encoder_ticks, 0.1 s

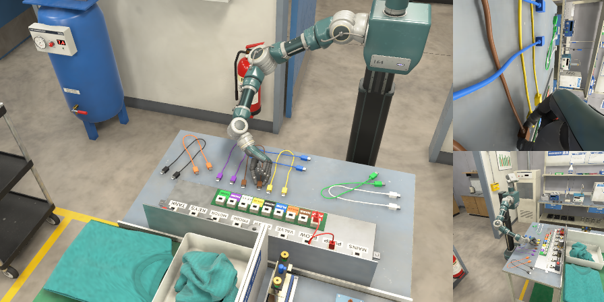R joints 3 62 -23 78 130 -48 -154, 501 -362 813, 74 11 -67, -14 99 0, 5, tips 15 33 124, 16 61 125, 7 44 68, -10 40 60, -21 40 55. Torso joints 749. Base. Camera 1562 -64 2003, -68 -27 -68, -33 94 -5
2087,2755,1788,2939,3527,1499,300,5,15,33,124,16,61,125,7,44,68,-10,40,60,-21,40,55,749,0,0,2048

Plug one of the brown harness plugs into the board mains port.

2086,2760,1790,2946,3527,1501,307,0,16,44,121,17,50,122,7,44,66,-10,40,58,-21,40,53,749,0,0,2048
